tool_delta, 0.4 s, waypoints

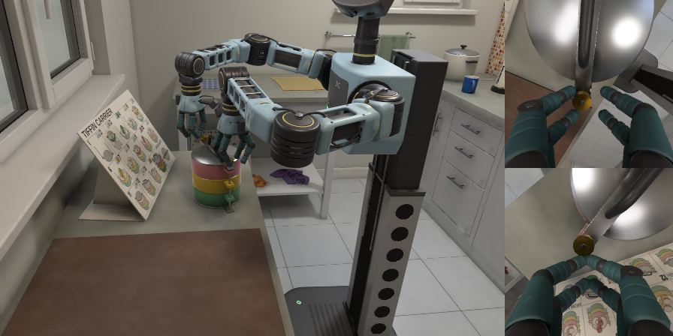R -178 464 1182, 0 100 0, -39 0 -92, 0, tips 18 -9 129, 19 3 128, -19 6 129, -19 -6 129. L -42 464 1005, 0 100 0, 84 0 55, 30, tips 19 22 131, 19 -24 131, -19 -21 131, -19 21 131. Base. Camera 636, 1 44 90, 100 -2 0

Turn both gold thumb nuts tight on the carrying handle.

R500500500500500500513t500492502i500514503m500511503r500488502 L500500500500500498498t500500500i500502500m500498500r500501500 B500500500
